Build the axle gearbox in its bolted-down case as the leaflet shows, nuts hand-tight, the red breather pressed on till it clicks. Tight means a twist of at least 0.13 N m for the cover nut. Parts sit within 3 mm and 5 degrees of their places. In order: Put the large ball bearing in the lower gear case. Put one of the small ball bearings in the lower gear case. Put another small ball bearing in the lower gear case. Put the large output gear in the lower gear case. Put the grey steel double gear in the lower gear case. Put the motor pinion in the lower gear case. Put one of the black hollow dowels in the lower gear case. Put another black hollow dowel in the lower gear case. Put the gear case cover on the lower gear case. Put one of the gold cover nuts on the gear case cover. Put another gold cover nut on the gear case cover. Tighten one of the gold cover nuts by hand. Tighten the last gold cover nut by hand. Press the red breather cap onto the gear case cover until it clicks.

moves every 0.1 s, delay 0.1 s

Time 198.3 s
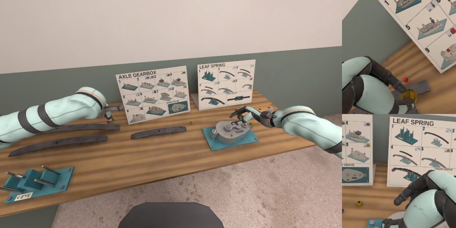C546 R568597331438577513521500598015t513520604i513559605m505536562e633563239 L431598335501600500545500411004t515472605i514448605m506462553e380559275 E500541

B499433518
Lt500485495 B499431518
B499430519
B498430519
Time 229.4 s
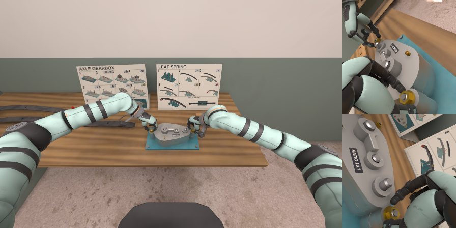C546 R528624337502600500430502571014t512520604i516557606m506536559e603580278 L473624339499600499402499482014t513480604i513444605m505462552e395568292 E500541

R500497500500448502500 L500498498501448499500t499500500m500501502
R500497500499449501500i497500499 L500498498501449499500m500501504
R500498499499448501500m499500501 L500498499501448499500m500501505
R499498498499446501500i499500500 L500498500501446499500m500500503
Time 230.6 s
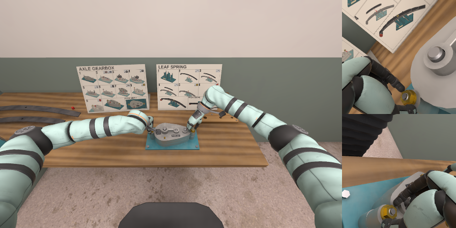C546 R527624337500600500412500452014t512521604i513558606m505536562e587576291 L473623339500600500489500401014t513479604i513443605m506463560e399573292 E500541

R500498499500502500500 L500499499499462499500
R501499499500501500500i500494500 L500498499500459500500t500497500i500504500
R501499499500498500500t500501500i500497499 L501498499501476501500t500497500i500504500
R500498498500495500500t501507498i501492497m500500499 L501498499501490501500i500504500
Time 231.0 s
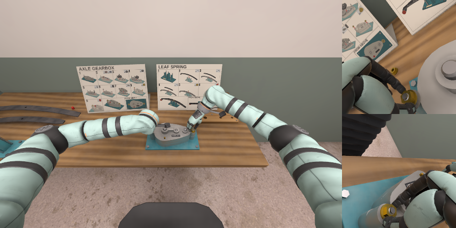C547 R527623337500600500412500453007t512524604i513552606m505536562e586576291 L473623338501600500535500406008t513476604i513447605m506463562e408577296 E500541

R499498498500495500500t502514495i503485494m501500497 L500498498500495500500t500497500
R499498499500495500500t502518493i503482492 L499499498500495500500i500504499
R500498499500495500500i503483493m500500497 L500499499500495500500t501491497i502511496m500500498
R500498498500510500500t501518494i503483493m500500497 L500499499500510500500t501483494i503517493m500500497
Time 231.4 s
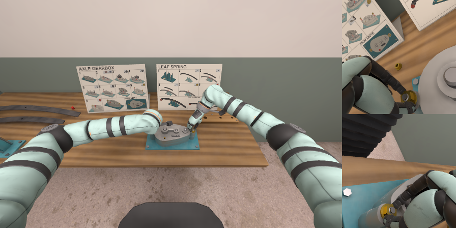C547 R528623337500600500416500446004t513526604i513550605m506536559e585576292 L473623338501600500543500410006t513475604i513449605m506463562e410577296 E500541

R500498499500535499500 L500499499500535500500t501482493i503518492e474494490
R500499499501552499500m500500497 L500499498500552500500t502481494i503518493m500500497
R501499499501557500500 L500499498501558500500
R501499499501557501500 L500499498501559500500m500500497
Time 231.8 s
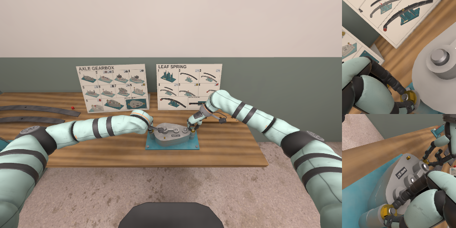C546 R528623337502600500401502511005t511526604i513550604m506536556e598577283 L473623339500600500477500403004t513473604i513449605m506463558e397573291 E500541

R500499499501556501500t504518493m500500498e519502483 L500499498500557500500t502483494
R500499499501554501500 L500500498499555499500
R500499499501552501500 L500499499500553499500t502484494i504520492m500500498
R500499498501551501500m500501499 L499499499501551499500
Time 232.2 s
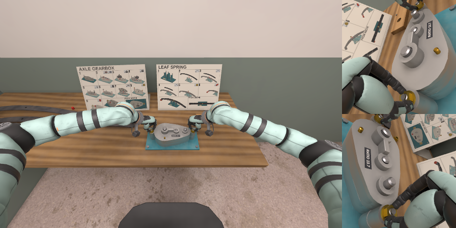C546 R528624338501600499440501580005t511526604i513549604m506536554e603580278 L473624338499600500412499453004t512473604i514449605m506463556e392565290 E500541

R499499498501554501500 L500499499500554499500
R499499499500557500500 L500499498500557500500t504484494m500500498
R499499499500558500500 L500499498500558500500
R498498498501553499500 L500499498500558500500t506483494m500499498
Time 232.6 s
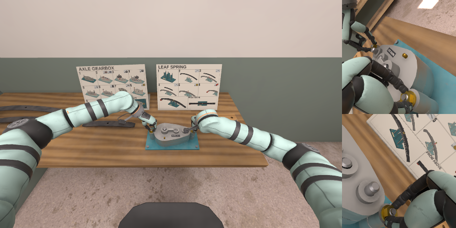C546 R528624337499600499520501598005t511526604i513549604m506537553e591588282 L473624338500600500406500535004t510473604i517450605m506463553e403568297 E500541

R498498499501531498500 L500499498500558500500
R498498499501510499500t506519494i503484494 L500499498501553501500t508482494
L500499498501532501500
hold
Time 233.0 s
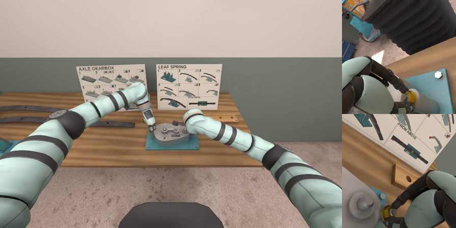C547 R528624337499600500546500589005t510526604i514549605m506537553e583592283 L473624338502600500452501588005t512474604i517451605m506462552e421568303 E500541

R497498499500500499500
hold
Rt507519493i502484493
Rt505513496i501488496 L498499498500500501500t504486495i500513494
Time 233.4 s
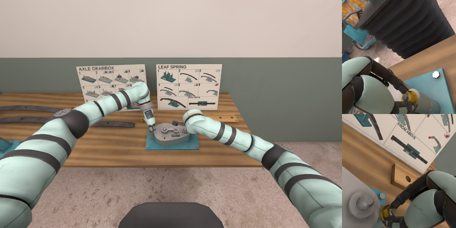C546 R528624337500600500546500589005t510526604i515549605m506537553e583592283 L474624338502600500453501588005t513475604i517451605m506462552e422568303 E500541

R498498500500502500500t502504499i500497499 L498499498500502501500t501496499i499504499
R498499500500498500500t500499500i500501500 L498499499500497501500t500501500i500499500
R498499499500477500500t500499500i500502500 L498499499500475501500t500501500i500498500
R498499499499455500500t501499500i500502500 L498499499500454501500t501502500i501498500
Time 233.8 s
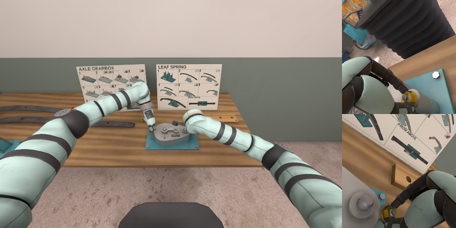C546 R528624337500600500534500594008t510524604i514551605m506537553e587590282 L474624338501600500441501581008t512477605i516449605m506462552e418568302 E500541

R499499499499445500500t501498500i500502500 L498498499500445500500t501502500i501498500e452503481
R500498499500442501500t500496500i500503500 L499498500501443500500t501504500i500495500m500501502
R500498499500442501500i500503500 L499499500501443500500t500502500i499494500m500501506
R501498500500444501500 L500498500500443499500i497494500m500501507
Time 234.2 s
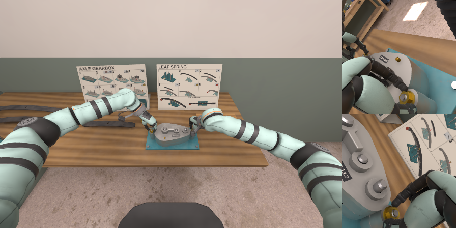C546 R528624337502600499452501588013t510520604i514555605m506537553e602581278 L473624339498600500401498510013t513480604i517444605m506463555e399568294 E500541

R501498500500447501500t501500500i500502500m500499504 L500498500500446498500i497497500m500501506
R500498500500450502500i499502500m500499506 L500498499501450498500i497500500m500500504
R500497500500449501500t502501500m500499506 L500498497501450499500m500500503e493508492
R500498500499447501500i499501500m500500505 L500498498501447499500t500499500
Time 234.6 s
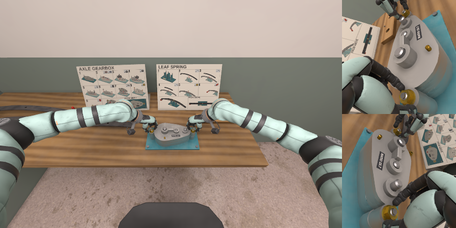C546 R528624337502600501404501527014t511520604i514557605m506536558e601575282 L473624338499600499423498437014t513480604i513442605m506464561e391565290 E500541

R499498499499445501500 L500498500501444499500
R498497498499445501500 L500497500501444499500
R499497499500460500500m500500501 L501496500502460500500
R499498499500483500500 L501497500503483500500
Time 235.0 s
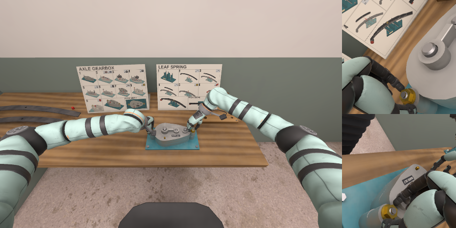C547 R528624337500600500410500456014t512521604i513557605m506536561e588575290 L473624338501600499486499401014t513479604i513442605m506464562e398573292 E500541

R500498498
hold
hold
hold
